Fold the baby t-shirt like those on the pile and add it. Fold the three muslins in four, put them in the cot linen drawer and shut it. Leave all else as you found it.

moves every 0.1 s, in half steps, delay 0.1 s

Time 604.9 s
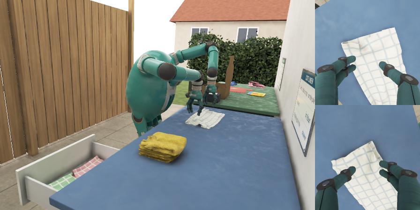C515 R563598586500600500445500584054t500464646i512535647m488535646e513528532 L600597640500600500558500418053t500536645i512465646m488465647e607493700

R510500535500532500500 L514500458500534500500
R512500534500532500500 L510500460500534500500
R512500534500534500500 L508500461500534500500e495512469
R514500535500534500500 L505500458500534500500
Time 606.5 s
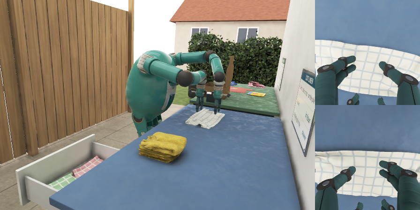C515 R575601617499600500543501590054t500464646i512535647m488535646e539539552 L603600605500600500457500410053t500536645i512465646m488465647e601511673

R506526508499516498500 L496526491500516500500
R502518504500508500500 L498518496500508500500
L499506498
hold
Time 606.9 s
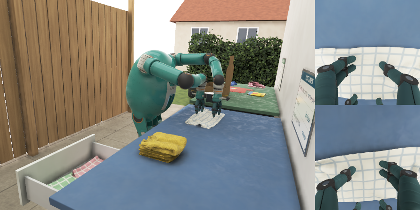C515 R576606619499600500555500584054t500464646i512535647m488535646e540543554 L602605602500600500445500416053t500536645i512465646m488465647e600515670

hold
R500516500 L496516502
R500532500 L494532501
R498534501 L494534501
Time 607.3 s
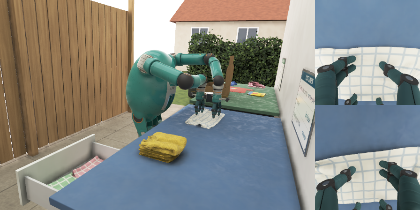C515 R576608619500600500554500584054t500464646i512535647m488535646e540543554 L601607603500600500446500416053t500536645i512465646m488465647e600516670

R499524498 L498526501
R500516500 L500520500
R500512500 L500514500
L500508500
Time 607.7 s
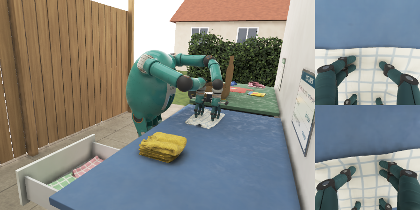C515 R576612619500600500554500584054t500464646i512534647m488535646e539547554 L600612602500600500446500416053t500535645i512465646m488465647e600520669

R500506500
hold
Lt500502500
Rt500504500i500496500m500496500 Lt500497500i500504500m500504500
Rt500505500i500495500 Lt500496500m500505500
Rm500495500 Li500505500
R499506498t500505500i500495500m500496500 Lt500496500i500504500m500505500
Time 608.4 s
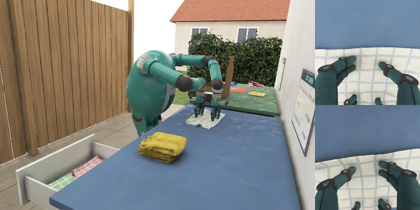C515 R576613619500600501554500584051t500465646i512533646m488533646e539547554 L600612602500600500446499416051t500534645i512467646m488466646e600520669

Rt500505500i500495500m500496500 Lt500496500i500504500m500505500
Rt500505500m500496500 Li500504500
Rt500505500i500496500m500496500 Lt500496500i500504500m500504500
Rt500505500i500496500m500496500 Li500504500m500504500
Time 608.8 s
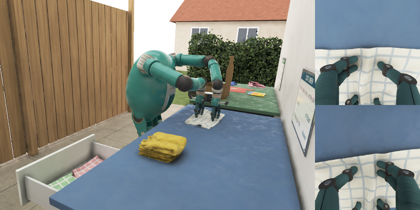C515 R576613619500600500554500584043t500469646i512528646m488529646e539547554 L600612602500600499446499416044t500531645i512471646m488470646e600520669

Rt500505500i500496500m500496500 Lt500496500i500504500m500504500
Rt500505500i500496500m500496500 Li500504500m500504500
Rt500505500i500496500m500496500 Lt500496500i500504500m500504500
Rt500505500i500496500m500496500 Lt500496501i500504501m500504501
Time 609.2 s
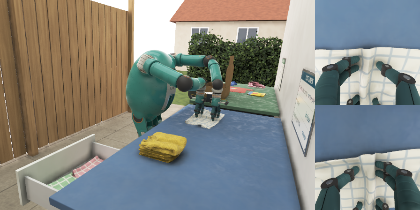C515 R576612619500600500554500584035t500473646i512524646m488525646e539547554 L600612602500600499446499416038t500529645i512474646m488473646e600520669

Rt500505500i500496500m500496500 Li500504501m500504501
Rt500505500i500496500m500496500 Lt500496500i500505500m500504500
Rt500505500i500496500m500496500 Lt500495500i500506500m500505500
Rt500505500i500496500m500496500 Lt500495500i500506500m500505500
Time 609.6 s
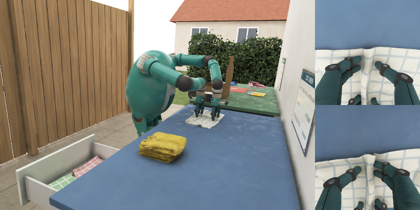C515 R576613619500600500554500584026t500477645i512520646m488520646e540547554 L600612602500600499446499416031t500525645i512478647m488477647e600520669

Rt500505500i500496500m500496500 Lt500496500i500505500m500505500
Rt500505500i500496500m500496500 Lt500496500i500505500m500505500
Rt500504500i500496500m500496500 Lt500496500i500506500m500505500
Rt500504500i500496500m500496500 Lt500496500m500505500
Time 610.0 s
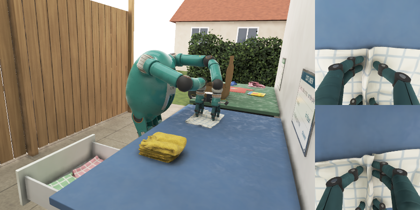C515 R576613619500600500554500584017t500482645i512516646m488516646e540547554 L600612602500600499446499416021t500521645i512484647m488482647e600520669

R500506500500500500500t500504500i500496500m500496500 Lt500496500i500505500m500505500
Rt500504500i500496500m500496500 Lt500495500i500506500m500505500
Rt500504500i500496500m500496500 Lm500505500
Rt500504500i500495500m500496500 Lt500495500i500506500m500505500
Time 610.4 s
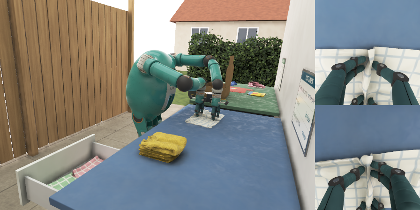C515 R576612619500600500554500584010t500486645i512513646m488512646e540547555 L600612602500600500446500416013t500517645i512489647m488486647e600520669

Rt500505500m500496500 Lt500495500i500506500m500506500
Ri500495500m500496500 Lt500495500i500506500m500506500
Rt500504500i500495500m500496500 Lt500495500i500506500m500506500
Rt500499500m500495500 Lt500495500i500505500m500506500
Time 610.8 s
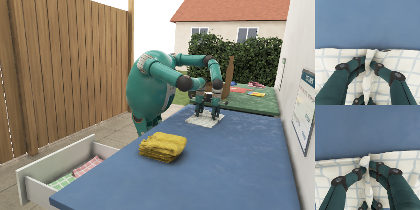C515 R576612619500600500554500584001t500490645i512509647m488508647e540547555 L601612602500600500446500416001t500512646i512496647m488492647e600520669

Ri500495500m500495500 Lt500497499i500504499m500506499
Ri500494500m500494500 Lt500495498i500505498m500505498
Ri500494500m500494500 Lt500485493i500513494m500512494
Rt500505498i500496498m500496498 Lt500476488i500519490m500518491
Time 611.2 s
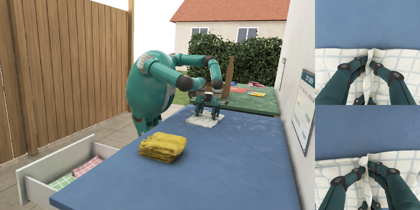C515 R577612619500600500554500584000t500487646i512505647m488505647e540547555 L601612602500600500446500416000t500512646i512497648m488494647e600520669

Rt500516493i500490494m500489494 Lt500474485i500521488m500520489
Rt500524488i500483491m500483491 Lt500474486
Rt500526486i500481490m500480489
Lm500519490
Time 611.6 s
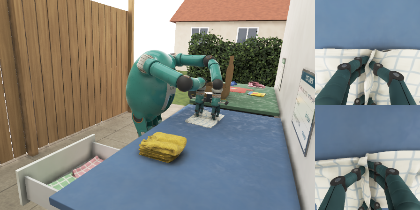C515 R576612619500600500554500584000t500488646i512504647m488505647e540547555 L600612602500600500446500416000t500510645i512497647m488496646e600520669

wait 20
R497502499 L501504502
R497494499 L501496502
R499480498 L503484501
R500468500 L502468499
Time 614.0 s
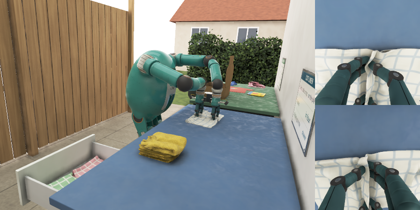C515 R576612619500600500554500584000t500488645i512504647m488505647e540546554 L600612603500600500446500416000t500509645i512497647m488496646e600520669

R499460503e507470497 L500458500
R496454502 L500454500
R498448501 L502448499
R498442501 L502440499e496458506
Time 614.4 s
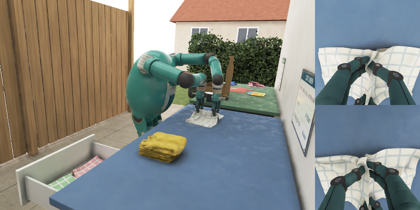C515 R576603619500600500554500584000t500488645i512504647m488505647e541541553 L600603603500600500446500416000t500509645i512497647m488497646e600514671

R498434501 L500432500
R498432501 L500428500
R498442501 L500440500
R499456503 L502454499
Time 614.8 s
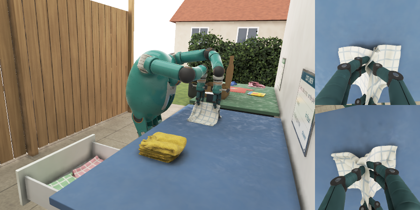C515 R576587619500600500554500584000t500488645i512504647m488505647e542531553 L600587603500600500445500416000t500509645i512497647m488497646e600503673

R499476503 L502476499
hold
L502500499
hold
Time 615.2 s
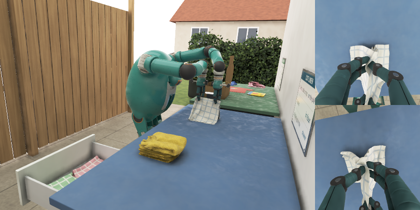C515 R576583619500600500554500584000t500488645i512504647m488505647e542529553 L600583603500600500445500416000t500509645i512497647m488497646e600502674

hold
R500492500500502500500 L504490498
R501476502500504500500 L504474498500502500500
R499464503500504500500 L504462498500504500500
R499462503 L504460500
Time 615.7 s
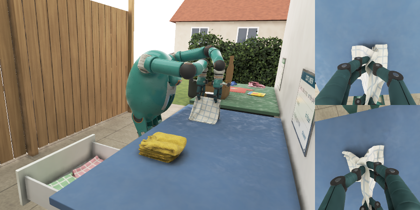C515 R576579619500600500556500583000t500488645i512504647m488505647e543526553 L600579603500600500444500417000t500509645i512497647m488497646e599499674

R499462498500492500500 L510460502500492500500
R499460494501480502500 L515458508499478498500
R499458489501472502500 L518456514499472498500
R499458489500468500500 L519456517500470500500
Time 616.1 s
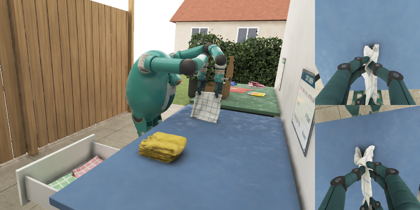C515 R577571618500600500550500586000t500488645i512504647m488505647e543523553 L602571604500600500450500414000t500509645i512497647m488497646e599496676

R501470488500468500500 L518468516498468501500
R504486489501470502500 L519482517497468499500
R504496489501470502500e495488494 L519494517499468498500
R505498487500470500500e491476491 L519496517500468500500
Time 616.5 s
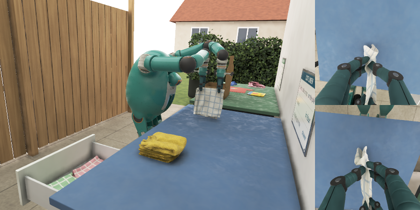C515 R577564616500600500529500596000t500489645i512504647m488505647e541520552 L605564607500600500470500405000t500509645i512497647m488497646e599492680

R505498487500470500500e492478493 L517496518500470500500e500486515
R506498489500470500500 L516496519499470498500t500477487
R507498488500470500500 L516496519499468498500
R509498487498470501500 L516496519500468500500
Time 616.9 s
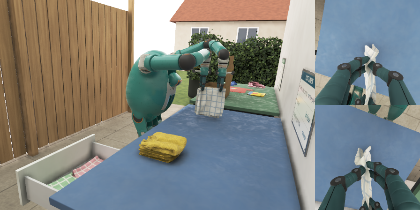C515 R579564613500600500507500600000t500489645i512504647m488505647e540516550 L608564611500600500492500400000t500509645i512497647m488497646e600489683

R511498486498470501500 L516496519500468500500
R509498487500470500500 L514498520499468498500
R511500486500470500500 L512496521499470498500
R512500488500470500500 L512496521500470500500
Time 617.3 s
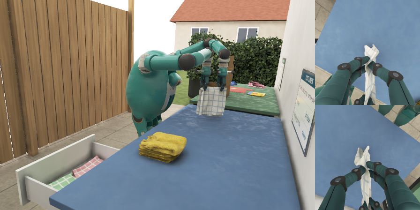C515 R581563610500600500482500598000t500489645i512504647m488505647e539516550 L610563616500600500518500402000t500509645i512497647m488497646e600486688

R514498487500470500500 L511498519500468500500
R514498487498470501500 L509498520500468500500
R514500487498470501500 L509496520500468500500
R516500486500470500500 L508498518499470498500
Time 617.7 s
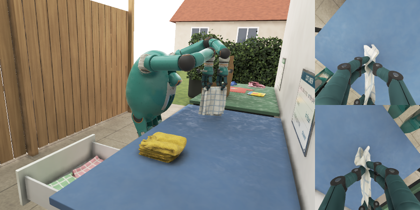C515 R584562608500600500463500593000t500489645i512504647m488505647e540517550 L611562619500600500537500407000t500509645i512497647m488497646e601485690

R516498488500470500500 L507498519499470498500
R516498488498470501500 L505496520500468500500
R518498487498470501500 L505496520500468500500
R521500488500470500500 L504498518500470500500
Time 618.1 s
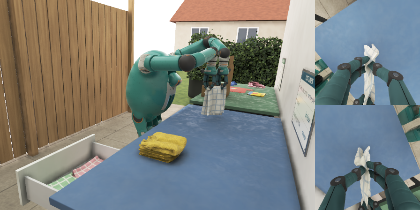C515 R588561606500600500440500580000t500489645i512504647m488505647e541517551 L612561623500600500560500420000t500509645i512497647m488497646e600482694

R521498488500470500500 L503498516500470500500e494486511
R521498488498470501500 L503498516500468500500e492484511
R522498490497470499500 L501496517500468500500
R522500490499470498500 L501498515500470500500
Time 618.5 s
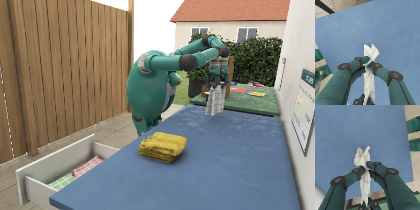C515 R593560604500600500424500565000t500489645i512504647m488505647e542517553 L612561626500600500576500435000t500509645i512497647m488497646e599479697

R518502492500474500500 L500500513500472500500
R515500491500478500500 L498500510500476500500
R514500491498480501500 L497500508500480500500
R512502492498482501500 L497500508500482500500
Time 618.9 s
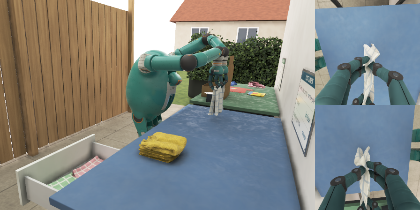C515 R597560603500600501413500549000t500489645i512504647m488505647e543517554 L611560628500600500587500451000t500509645i512497647m488497646e598478698

R508502494499488498500 L499500507500486500500
R505502496499494498500
hold
hold
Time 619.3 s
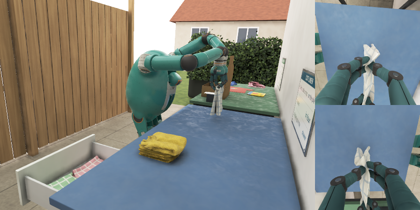C515 R598560602500600500409500542000t500489645i512504647m488505647e543517554 L611560629500600499590500457000t500509645i512497647m488497646e598477699

hold
hold
hold
hold
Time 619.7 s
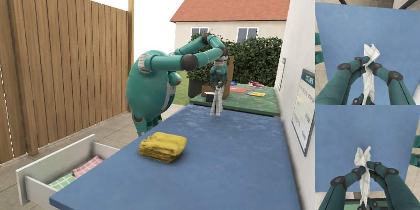C515 R598560602500600500409500542000t500489645i512504647m488505647e543517554 L611560629500600499590500457000t500509645i512497647m488497646e598477699

hold
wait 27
B499499500
B495496500
B489491499
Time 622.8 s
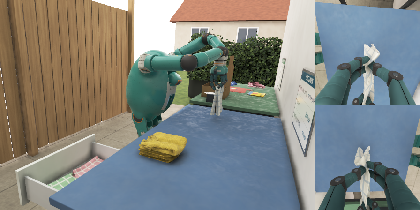C515 R598560602500600500409500542000t500489645i512504647m488505647e543517554 L611560629499600499590500457000t500509645i512497647m488497646e598477698

B482486499
L494498501 B476481499
B470477499
B466474499
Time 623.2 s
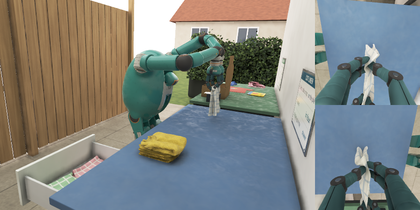C515 R589560600500600500409500542000t500489645i512504647m488505647e534517552 L602560626499600499590500457000t500509645i512497647m488497646e589477696

B462471499
B458468498
B456466498
B454464498
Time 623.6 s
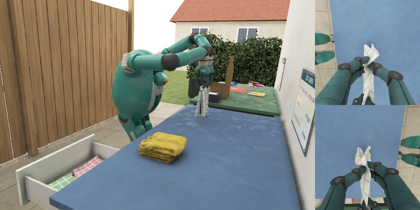C515 R569560595500600500410500543000t500489645i512504647m488505647e513517548 L581560622499600499590500457000t500509645i512497647m488497646e569477691

B453464498
B452464498
B453464498
B455465498
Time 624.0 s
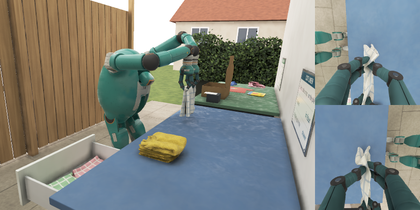C515 R542560589500600500410500543000t500489645i512504647m488505647e487517542 L555560615499600500590500456000t500509645i512497647m488497646e543477685

B457467499
B460469499
B464472499
B469476498
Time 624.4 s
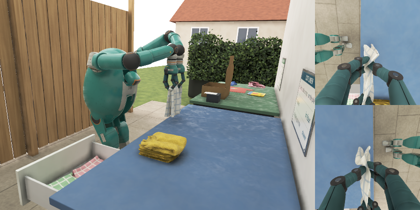C515 R518560584500600500410500544000t500489645i512504647m488505647e463517537 L531560610500600500590500456000t500509645i512497647m488497646e520477680

B474480499
B479484499
B485489499
B491493500
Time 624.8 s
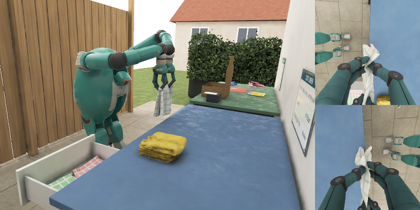C515 R503560580500600500410500544000t500489645i512504647m488505647e447517533 L516560606500600500590500455000t500509645i512497647m488497646e505477677

hold
B500498500
B500496500
B499493500
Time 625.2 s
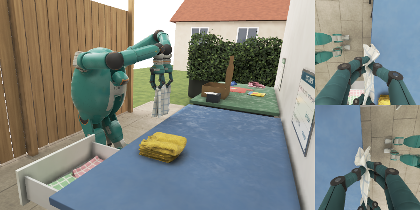C515 R500560580500600500410500544000t500489645i512504647m488505647e444517532 L513560606499600499590500455000t500509645i512497647m488497646e502477675

R496500496 B499490500
B499488500
B498485500
B498482500
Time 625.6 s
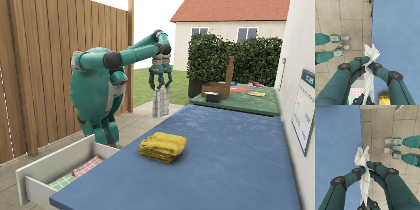C515 R498560576500600500410500544000t500489645i512504647m488505647e441517528 L511560602500600499590500455000t500509645i512497647m488497646e499477671

B498480500
B498478500
B497476501
B497474501
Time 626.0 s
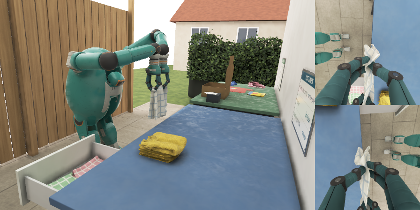C515 R493560568500600500410500544000t500489645i512504647m488505647e436517520 L506560594500600499590500455000t500509645i512497647m488497646e494477663

B497472500
B497470500
B497468500
B497467501
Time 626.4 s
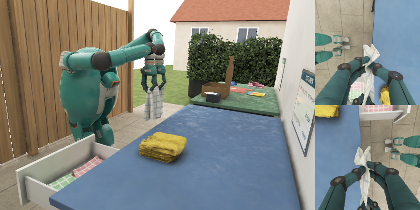C515 R486560557500600500410500544000t500489645i512504647m488505647e429517508 L499560583499600499590500456000t500509645i512497647m488497646e487477652

B497466501
B497464501
B496463500
B496462500
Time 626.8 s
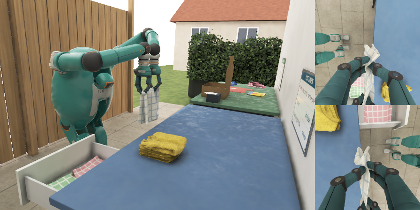C515 R478560544500600500410500544000t500489645i512504647m488505647e421517495 L491560570499600499590500456000t500509645i512497647m488497646e478477638

B496462500
B496461501
B496461501
B497461501
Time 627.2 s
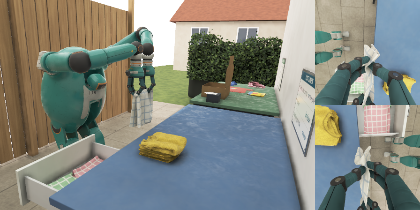C515 R470560532500600500410500544000t500489645i512504647m488505647e415517484 L483560558499600499590500456000t500509645i512497647m488497646e472477628

B497461500
B496461500
B496461500
B496461501
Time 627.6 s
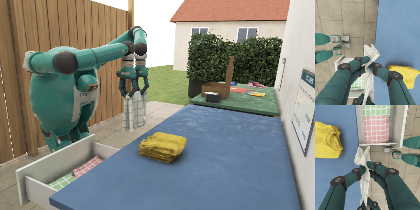C515 R462561517500600500410500544000t500489645i512504647m488505647e406517469 L474560543499600500590500456000t500509645i512497647m488497646e463477613

B496462501
B496464501
B497465500
B497466500
